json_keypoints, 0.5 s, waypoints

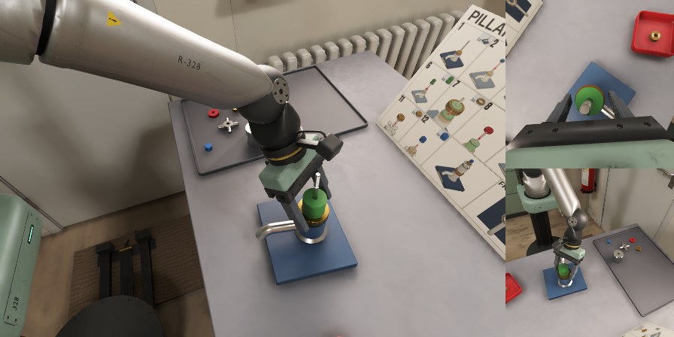R 674 -57 96, 25 -36 -90, -82 -57 0, 69. Base. Camera 527 -292 530, 13 63 -76, 95 -31 -9
{"arm": {"points": [644.3, -13.4, 203.4, 710.7, -31.7, 95.5, 637.3, -82.4, 95.8]}, "base": [0.0, 0.0, 0.000]}

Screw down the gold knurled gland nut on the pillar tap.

{"arm": {"points": [621.6, -58.7, 203.2, 672.5, -12.3, 95.3, 675.5, -101.4, 95.2]}, "base": [0.0, 0.1, 0.000]}
